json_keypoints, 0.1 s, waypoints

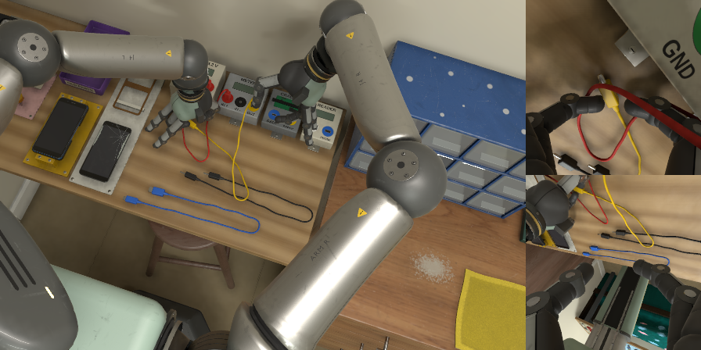R 590 -163 214, -25 43 -87, -6 -90 -43, 40, tips 0 -30 145, 23 103 129, 0 28 147, -23 102 130. L 605 15 9, -1 1 -100, 69 -73 -1, 17, tips 0 19 129, 23 -102 130, 0 -16 128, -23 -100 131. Base. Camera 76 -232 1126, 38 4 -92, 31 -95 9
{"right": {"points": [619.9, -214.3, 318.9, 591.7, -136.1, 227.3, 588.2, -190.4, 201.7], "thumb": [0.0, -29.7, 144.9], "index": [23.0, 102.8, 129.1], "middle": [0.0, 28.1, 146.5], "ring": [-23.0, 101.5, 130.2]}, "left": {"points": [605.7, 14.2, 128.7, 617.8, 1.6, 8.5, 592.0, 28.8, 8.9], "thumb": [0.0, 19.4, 128.7], "index": [23.0, -101.9, 129.9], "middle": [0.0, -15.7, 127.8], "ring": [-23.0, -100.4, 131.1]}, "base": [0.0, 0.0, 0.000]}

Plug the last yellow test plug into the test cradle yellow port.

{"right": {"points": [620.5, -213.7, 319.0, 592.3, -135.8, 227.1, 588.6, -190.0, 201.8], "thumb": [0.0, -30.0, 145.1], "index": [23.0, 102.7, 129.2], "middle": [0.0, 28.7, 146.6], "ring": [-23.0, 102.4, 129.7]}, "left": {"points": [603.5, 16.5, 120.9, 615.7, 3.6, 0.7, 589.2, 31.2, 1.1], "thumb": [0.0, 19.4, 128.4], "index": [23.0, -103.3, 129.0], "middle": [0.0, -17.9, 130.4], "ring": [-23.0, -103.3, 129.2]}, "base": [0.0, -0.2, 0.000]}
